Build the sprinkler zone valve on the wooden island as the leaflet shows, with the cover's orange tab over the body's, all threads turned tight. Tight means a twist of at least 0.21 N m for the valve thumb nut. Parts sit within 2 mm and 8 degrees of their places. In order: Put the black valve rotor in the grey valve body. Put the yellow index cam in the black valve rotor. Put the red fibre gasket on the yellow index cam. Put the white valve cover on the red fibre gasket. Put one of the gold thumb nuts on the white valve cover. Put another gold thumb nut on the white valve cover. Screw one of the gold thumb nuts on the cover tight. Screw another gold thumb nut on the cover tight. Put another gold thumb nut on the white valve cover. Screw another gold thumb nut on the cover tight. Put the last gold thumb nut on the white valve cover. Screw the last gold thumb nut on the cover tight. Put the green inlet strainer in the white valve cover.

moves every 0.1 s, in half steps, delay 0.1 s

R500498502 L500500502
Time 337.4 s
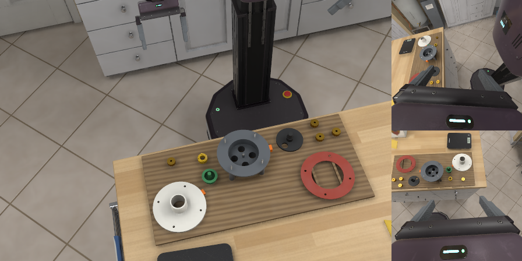C558 R459753487508583445402495478110e426707595 L577752519428566480497526597110e668756569

B502497500
B507489499
B513478498
B519467497
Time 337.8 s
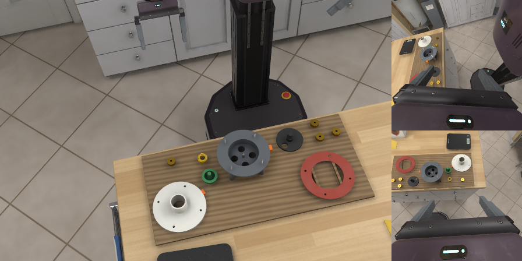C558 R457752486507583445402495479110e424707593 L576752517427566480497526596110e666756568

B524458497
B528452496
R496502499 B530448496
B531447496
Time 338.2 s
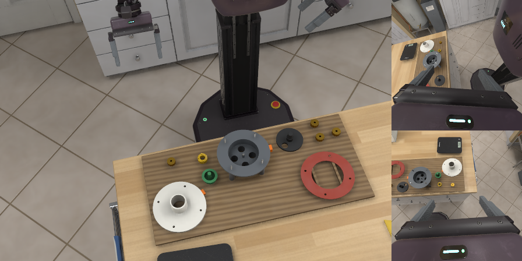C558 R437753470507583445402495480110e409707581 L556752501427566481498526597110e651756552

L503498506 B530449496
B528453496
B525459497
B520466497
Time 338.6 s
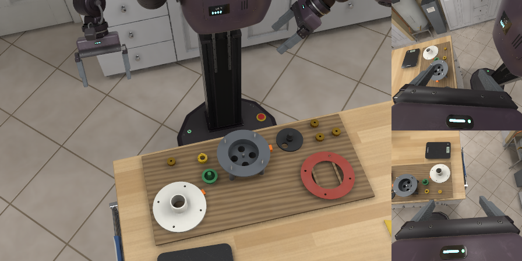C558 R415753453507583445402496481110e386707562 L534752481427566482499526597110e627756530

B514476498
B507487499
hold
hold
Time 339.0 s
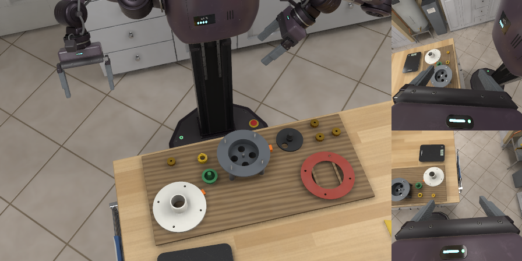C558 R408753448507583445402496481110e380708558 L527752476427566482500526597110e620756525

hold
hold
hold
hold
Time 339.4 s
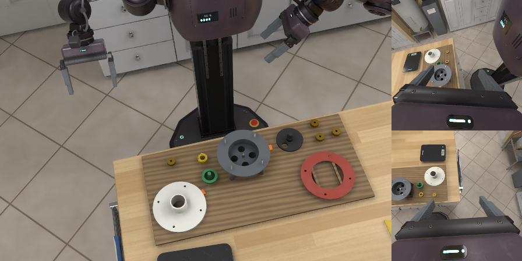C558 R409753449506583445402495481110e380707557 L529752477427566482499526597110e621756525

hold
hold
hold
hold
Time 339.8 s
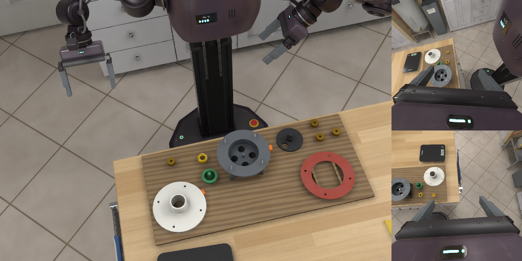C558 R409753449506583445402495481110e380707557 L528752477427566482500526597110e620756524

R509506493500500500460e478514471 L500508488502494500460e504492514
R517518481500498500460e455532442 L502518471504484501460e512482529
R531534465500498500460e449534414 L503532449507468503460e509486533
R545546451500496500460e456518395 L504542433509452505460e505498518
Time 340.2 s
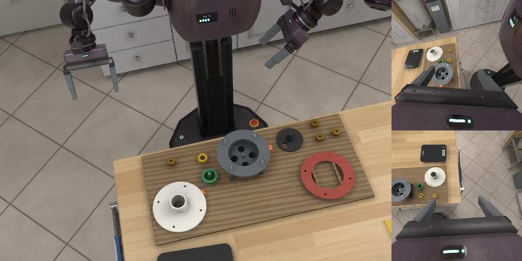C558 R412756445507583445402495481097e375711551 L529755472429566477491523597099e622754528

R556552443502494500460 L507544426511442504460e492528485
R560554443500496498468 L512544430511438506463e481542466
R557552447500496498500 L509536440511442504500e487526464
R552544452500494500500 L509532452511446504500e493498469
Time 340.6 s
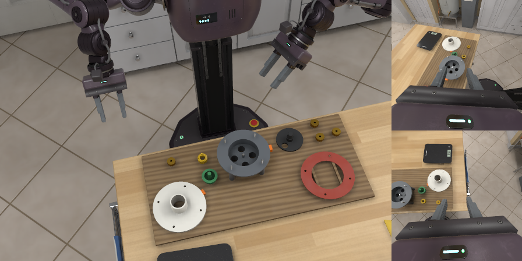C558 R424768432509584446403496477044e367715526 L530765456441567455450514585042e620758526

R539536462500494500500 L507524465507456503500e499486476
R525524478 L505514477504470501500e499486478
R516516488498498498500e508550456 L504508487502480502500e495490480
R517514489e508522473 L505508491502482502500e497494482
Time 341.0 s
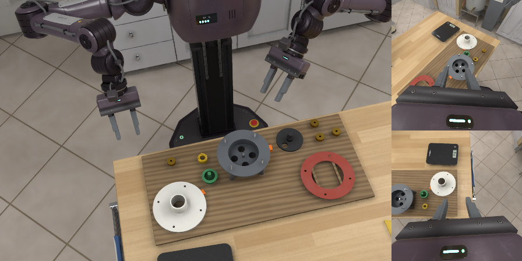C558 R432775424512584447404497474044e366733503 L531770448455569443427508568040e619757520

R517512489500498500500e510516470 L505508491502484502500e493494479
R518510485e511518466 L504508487502484502500e495494481
R518516485500498500500 L504508485504484501500e495494477
R518518485500498500500 L504510485504482501500e492494473
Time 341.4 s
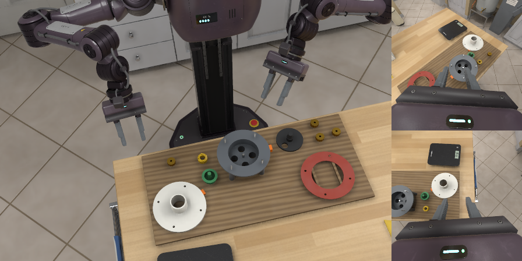C558 R436778421513584447404497472044e368737497 L532772445461569439419506558040e619755516

R532530481500496500500e515520463 L505516479507470503500e486488458
R549546475500494498500e522520454 L508526469509456505500e479470440
R558554481500492498500e524518454 L509532464511448504500e480442430
R561560501500492500500e521522463 L513538466511446504500e476416431
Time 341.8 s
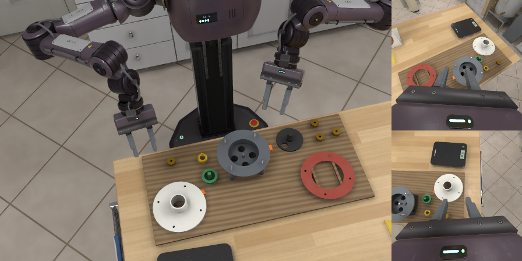C558 R446789415516584448405498468044e372742487 L534778438480573435404500529040e615747503

R562560521500494498500 L515542476513446504500e466402434
R563562541502494498500 L519550489513442504500e452396432
R562562552500492498500 L523558503513438504500e438392436
R563564555500492498500 L527560516513436506500e427402444
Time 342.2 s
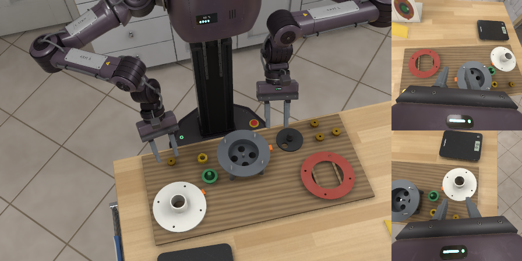C558 R460803422519584449407499463044e377749481 L538790433506579439401496485040e604724489

R565564555500494500500 L528560528515436506500e424424450
R564564553500494500500 L530560538515436504500e423444455
R562566550502494498500 L531562546515436504500e426460462
R552564539 L530566552513436506500e433472469
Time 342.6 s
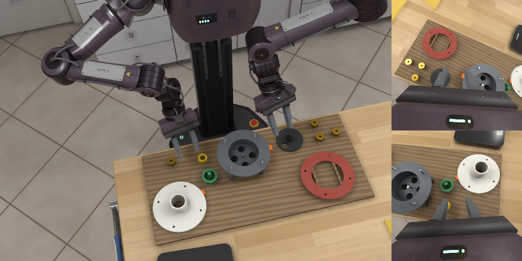C558 R473818433522584451409500458044e383759476 L544804441529585456420496440040e587711479

R538558527500498500500e522546501 L528568553513440506500e442484474
R522544511 L525570545511450504500e454496478
R510528501 L521566533508462503500e465510481
R504512499 L515550518504480501500e484516486
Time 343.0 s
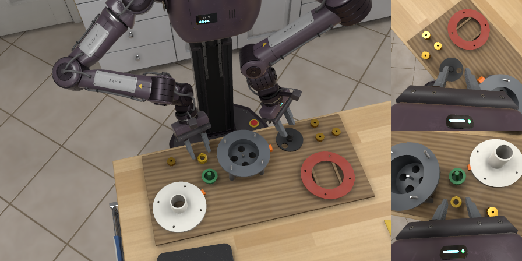C558 R479828436523584451409500458044e387766477 L550819450540589477449500414040e576709474

L509532505e499516492
L505514503
hold
hold
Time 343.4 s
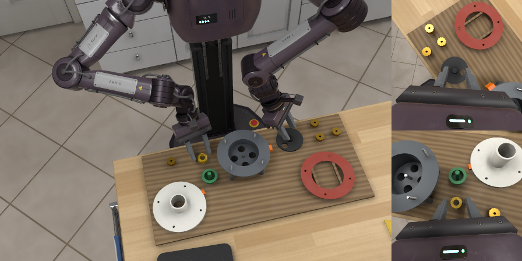C558 R479829436523584451409500457044e386766477 L551823450540589478451500413040e576712473

hold
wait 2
R502496502
R503496504
hold
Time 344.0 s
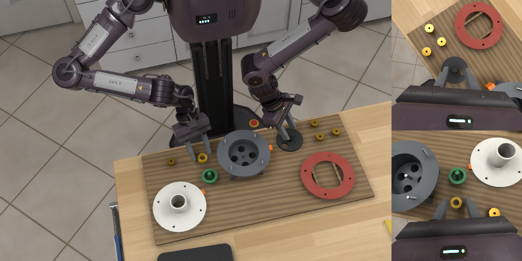C558 R479829436523584451409500457044e386766477 L551823450540589478451500413040e576712473

hold
L507502503
L513508504500500502500
L511516504
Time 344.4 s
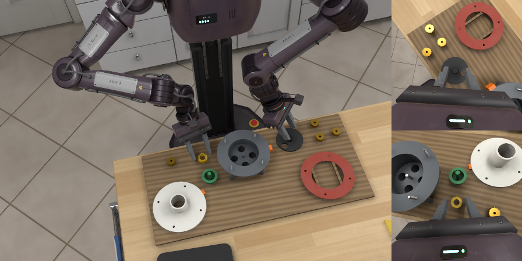C558 R479829436523584451410500457044e386766477 L552824450540589478451500413040e577712473

L507522503
L505520503
L500516502
hold
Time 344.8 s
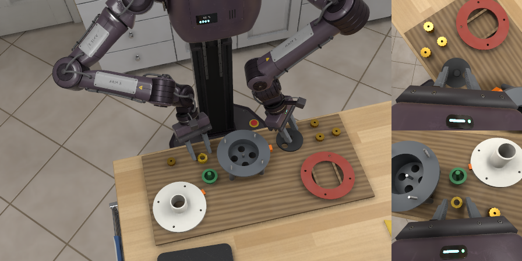C558 R479829436523584451409500457044e386766477 L553828450539589478451500413040e577714472

hold
hold
L503498504500500500460
hold
L500500502
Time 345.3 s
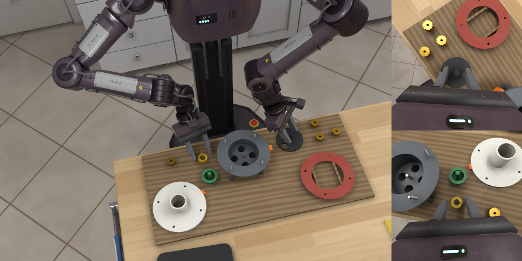C558 R479829436523584451410500457044e386766477 L553829451539589478451500413040e577715472

hold
hold
hold
hold
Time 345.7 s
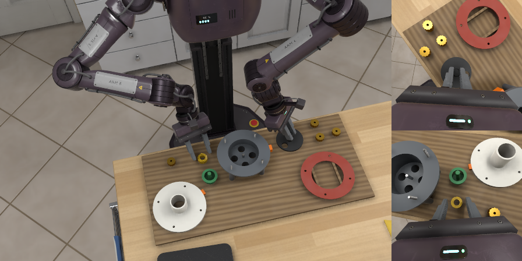C558 R479829436523584451409500457044e386766477 L553829451539589478451500413015e577715472

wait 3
L502484502
L500466502500502500500
L496446501500518500500
L493432497500534500500e521444531
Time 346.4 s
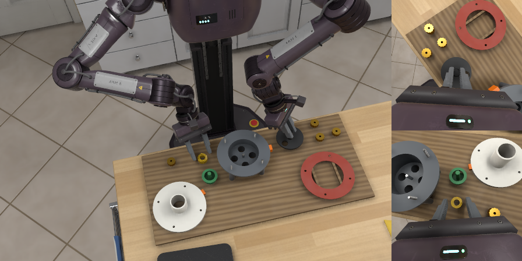C558 R479829436523584451410500457044e386766477 L552822450538589476446500416015e579710475

L489430496500548500500
L487438496500556500500
L485448494498558500500
L482454490498560500500
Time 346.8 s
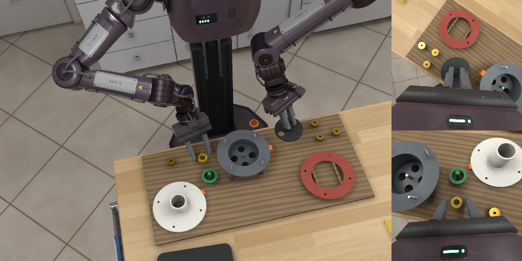C558 R479829436523584451410500457044e386766477 L550810449527589464420500440014e585701482

L476462487500560500500e559504546
L470468486500560500500e558516540
L466478487500560500500e546512536
L461484485500560500500
